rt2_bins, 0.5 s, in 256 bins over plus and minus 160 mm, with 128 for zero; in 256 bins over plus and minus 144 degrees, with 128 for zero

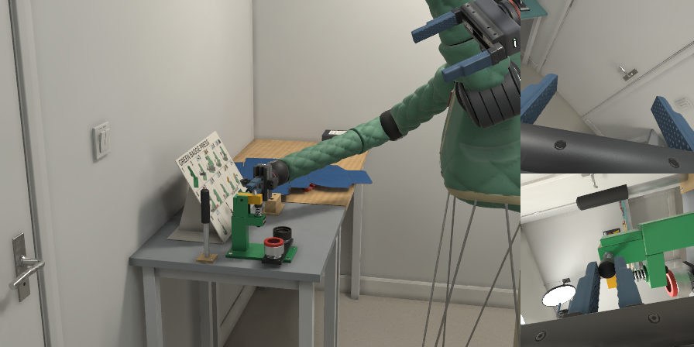R 736 -115 173, 19 98 0, 0 0 -100, 19. L 219 761 704, 88 25 -40, 41 -82 41, 110. Base. Camera 235 1937 842, 21 -94 -28, -98 -22 -1

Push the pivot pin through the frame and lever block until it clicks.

0 128 143 128 128 128 128 255 128 128 128 128 128 128 0 128 128 128
